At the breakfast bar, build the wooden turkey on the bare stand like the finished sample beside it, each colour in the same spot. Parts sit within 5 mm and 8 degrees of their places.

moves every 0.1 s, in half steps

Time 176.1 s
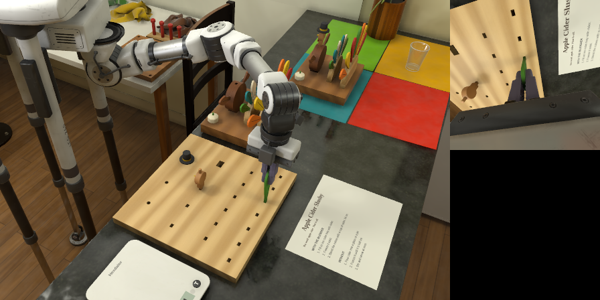C544 R527688421497600493587499451005e498645509

R500470502
R499456513
R499450531
R506446560
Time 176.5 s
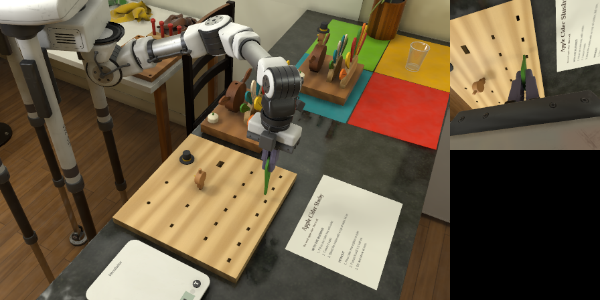C544 R527679425497600493587499451005e497641510

R516448585
R523450597
R530454600
R534456601
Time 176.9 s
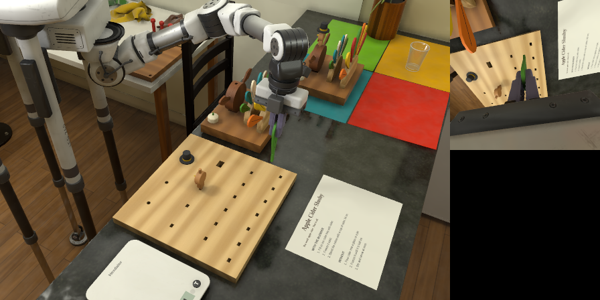C544 R532669445497600493587499451005e496636525

R534460601
R532462601
R531464604e486494563
R525466605e484496563
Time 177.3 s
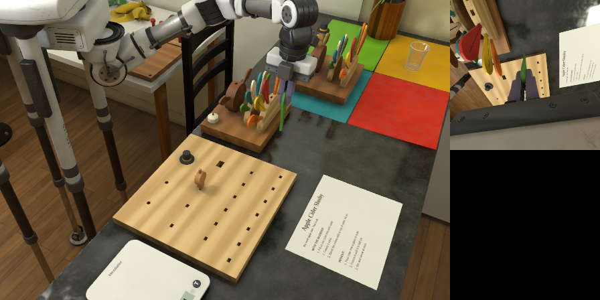C544 R539661467497600493587499451005e493633539

R517468607
R505472608
R490478607
R478490600
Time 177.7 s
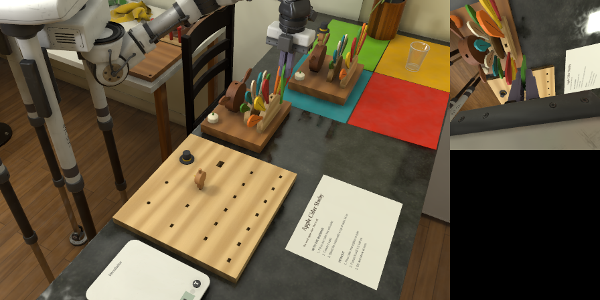C544 R539656489498600493587499451005e488632554

R469500585
R472512556
R482518527
R492512508
